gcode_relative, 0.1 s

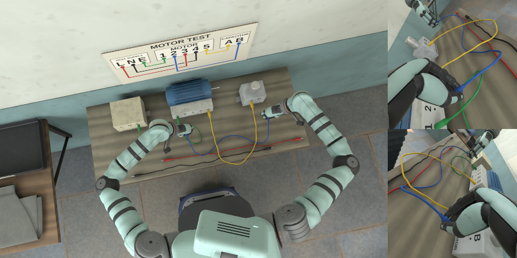R 475 -322 94, 0 0 -100, 15 99 0, 6, tips 13 29 104, 17 48 105, 4 47 105. L 476 51 93, 0 0 -100, -16 99 0, 6, tips 13 -31 104, 17 -50 106, 4 -49 105. Base. Camera 196 33 1485, 21 -1 -98, -20 -98 -3

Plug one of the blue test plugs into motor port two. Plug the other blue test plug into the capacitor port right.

T1 G91 G1 X5.1 Y5.2 Z-4.8 A0.0 B0.1 C3.0 S0.0
T2 G91 G1 X4.9 Y-4.8 Z-4.0 A-0.2 B0.4 C-3.6 S0.0
